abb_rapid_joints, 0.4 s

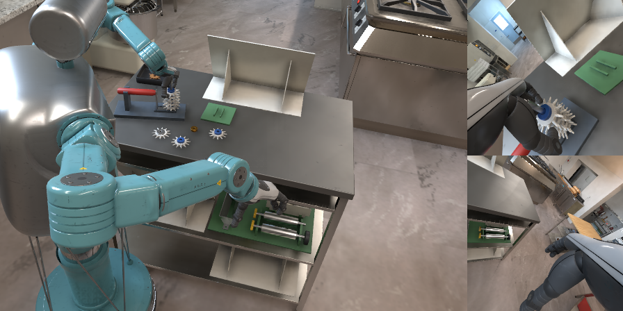R joints 40 120 -39 128 92 -38 27, 386 -442 197, 0 0 -100, 100 0 0, 96, tips 15 -12 123, 21 106 124, 4 106 125. L joints 107 56 -111 131 55 -96 126, 442 281 96, 1 -4 -100, -67 -75 2, 36, tips 16 -12 110, 15 -82 111, 6 -44 74. Torso joints 291. Base. Camera 2 -919 904, 40 64 -66, 88 -46 9
T_ROB_R: MoveAbsJ [39.9,120.1,-38.8,127.8,92.0,-38.0,27.2], vmax, fine, tool0;
T_ROB_R: g_MoveTo 96.0;
T_ROB_R: Set_thumb [15.0,-12.0,123.1];
T_ROB_R: Set_index [21.2,105.6,124.3];
T_ROB_R: Set_middle [4.0,106.3,125.3];
T_ROB_L: MoveAbsJ [107.2,55.7,-110.9,131.0,54.8,-95.6,126.0], vmax, fine, tool0;
T_ROB_L: g_MoveTo 36.4;
T_ROB_L: Set_thumb [15.5,-11.6,109.5];
T_ROB_L: Set_index [14.9,-82.4,111.0];
T_ROB_L: Set_middle [6.2,-43.6,74.4];
Set_torso [290.7];
Set_base [0.0,0.0,0.0];

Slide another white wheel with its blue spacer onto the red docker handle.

T_ROB_R: MoveAbsJ [39.6,119.9,-39.0,127.8,91.4,-37.8,27.5], vmax, fine, tool0;
T_ROB_L: MoveAbsJ [111.7,56.3,-108.9,131.6,60.0,-97.6,123.8], vmax, fine, tool0;
T_ROB_L: g_MoveTo 33.4;
T_ROB_L: Set_thumb [15.5,-13.6,109.5];
T_ROB_L: Set_index [15.1,-79.9,110.7];
T_ROB_L: Set_middle [6.1,-43.5,75.4];
Set_torso [293.0];
Set_base [-0.2,0.1,0.0];
